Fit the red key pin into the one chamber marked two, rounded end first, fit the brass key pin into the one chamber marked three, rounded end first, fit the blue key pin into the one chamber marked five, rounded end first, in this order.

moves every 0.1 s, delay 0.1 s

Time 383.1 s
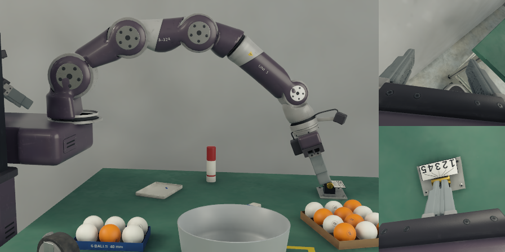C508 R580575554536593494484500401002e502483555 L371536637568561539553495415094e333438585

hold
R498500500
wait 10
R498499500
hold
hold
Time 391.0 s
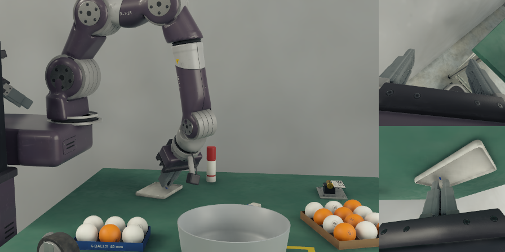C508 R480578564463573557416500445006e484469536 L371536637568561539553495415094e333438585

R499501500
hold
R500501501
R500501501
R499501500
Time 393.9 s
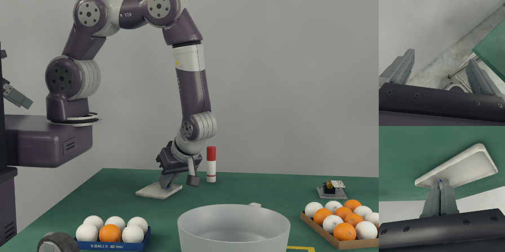C508 R480579564463573557416500445006e484470536 L371536637568561539553495415094e333438585

R499500500500500500503
R499500500500500500497
hold
hold
hold
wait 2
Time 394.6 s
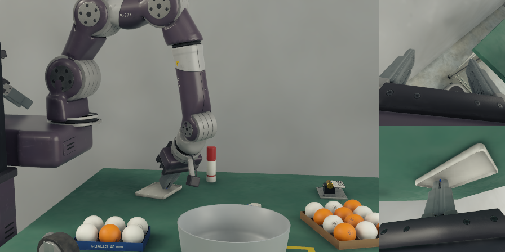C508 R480578564463573557416500445002e484470536 L371536637568561539553495415094e333438585

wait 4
R499499500
R499497500
R499494500
R499491500
R499492500
hold
hold
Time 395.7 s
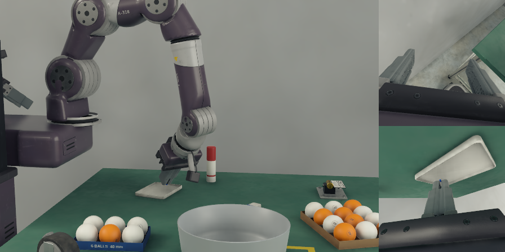C508 R480576564463573557416500446002e482467536 L371536637568561539553495415094e333438585

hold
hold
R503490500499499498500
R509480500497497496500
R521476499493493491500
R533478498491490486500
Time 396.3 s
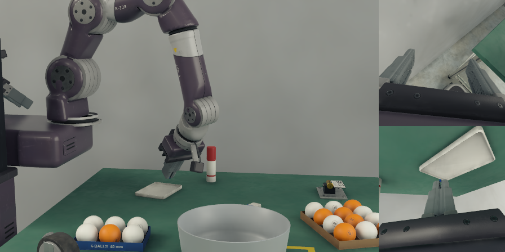C508 R485569564465579551419503441002e479460540 L371535637568561539553495415094e333438585

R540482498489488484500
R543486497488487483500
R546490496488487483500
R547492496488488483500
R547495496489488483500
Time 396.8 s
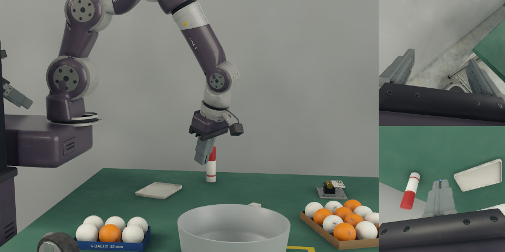C508 R508563562483595526437510423002e476454549 L371536637568561539553495415094e333438585

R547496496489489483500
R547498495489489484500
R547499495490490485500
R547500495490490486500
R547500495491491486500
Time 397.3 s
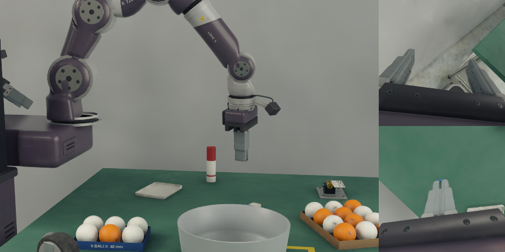C508 R534562560507600507458509410002e480457553 L371536637569561539553495415094e333438585

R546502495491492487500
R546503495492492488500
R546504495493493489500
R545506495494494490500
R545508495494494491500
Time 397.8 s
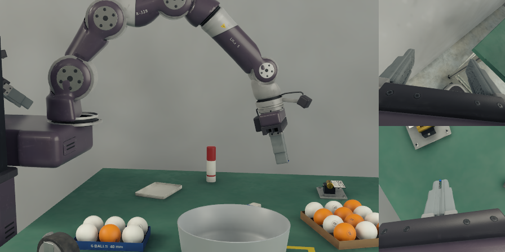C508 R560564557526597496472504404002e490466556 L371536637569561539553495415094e333438585

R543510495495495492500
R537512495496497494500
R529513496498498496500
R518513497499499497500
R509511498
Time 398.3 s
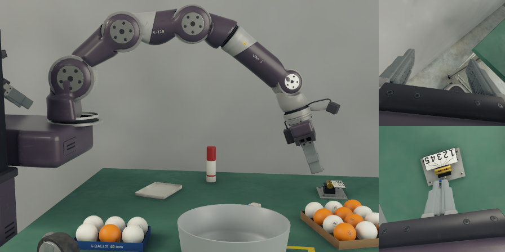C508 R578570556534594492478500402002e499480556 L371536637568561539553495415094e333438585

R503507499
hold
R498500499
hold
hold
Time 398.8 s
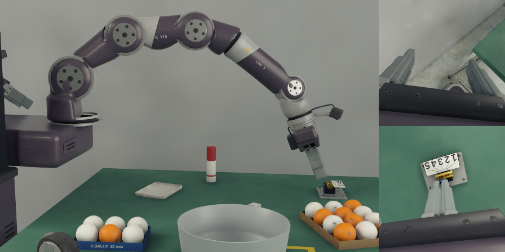C508 R579572556535593492478500402002e499482556 L371536637568561539553495415094e333438585

hold
R502502500
R504504500
R504504499
R502503499
hold
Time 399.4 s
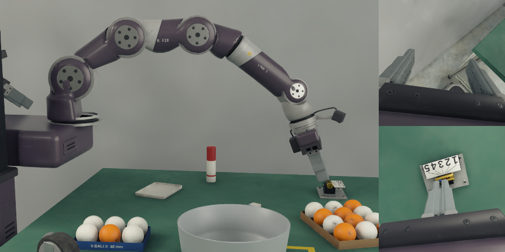C508 R580575556535593492478500402002e501485556 L371536637568562539553495415094e333438585

hold
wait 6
R499499501
hold
hold
hold
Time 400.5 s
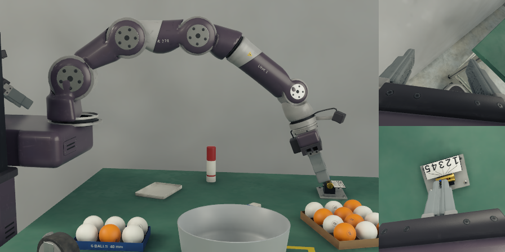C508 R580575556535593492478500402002e501485556 L371536637568561539553495415094e333438585

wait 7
R499500500
hold
hold
hold
R499499499
hold
R499500500
hold
hold
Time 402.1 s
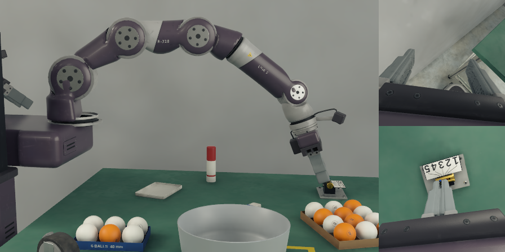C508 R580575556535593492478500402002e501485556 L371536637568561539553495415094e333438585

hold
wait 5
R498499500
hold
hold
hold
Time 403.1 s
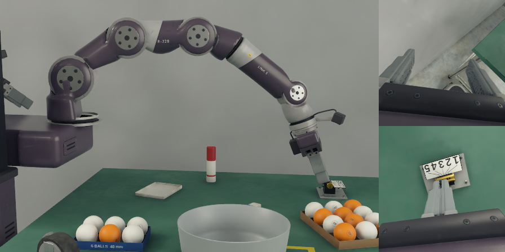C508 R580575556535593492478500402002e501485556 L371536637568561539553495415094e333438585

hold
hold
R498499500
hold
hold
hold
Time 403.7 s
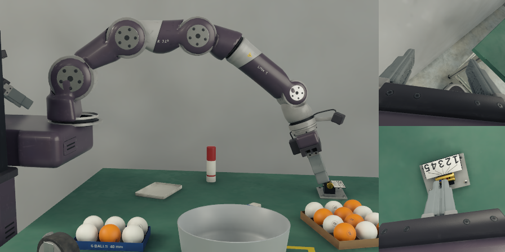C508 R580575556535593492478500402003e501485556 L371536637568561539553495415094e333438585

hold
hold
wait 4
R499498500500500500506
hold
hold
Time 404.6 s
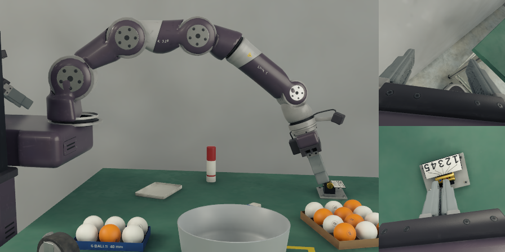C508 R580575556535593492478500402007e501485556 L371536637568561539553495415094e333438585

hold
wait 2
R499495500
R498490500500500500540
R496481500500500500540
R494474500500500500540
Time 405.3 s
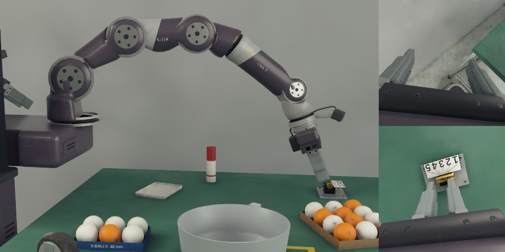C508 R579571556535593492478500402047e500482556 L371536637568562539553495415094e333438585

R489467500500500500540
R484464500500500501532
R479463500
R476465501
R478472501
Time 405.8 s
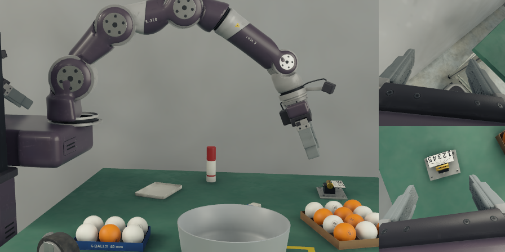C508 R571553556535593492478500402094e490465556 L371536637568562539553495415094e333438585

R482481501
R490490500
hold
hold
R499499500
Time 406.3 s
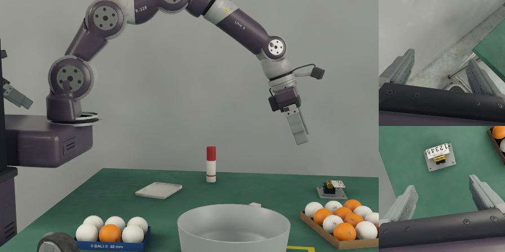C508 R567549556534594492478500402094e486460556 L371536637568562539553495415094e333438585

hold
hold
hold
hold
hold
hold
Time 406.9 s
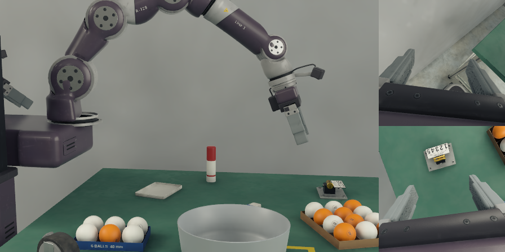C508 R567548556534594492478500402094e486460556 L371536637568561539553495415094e333438585

hold
hold
hold
hold
hold
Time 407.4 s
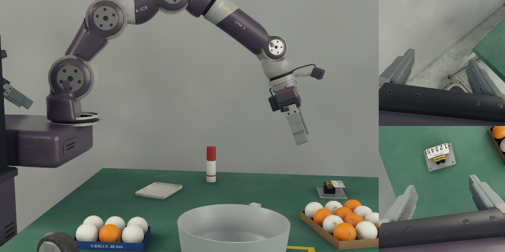C508 R567548556534594492478500402094e486460556 L371536637568561539553495415094e333438585

done
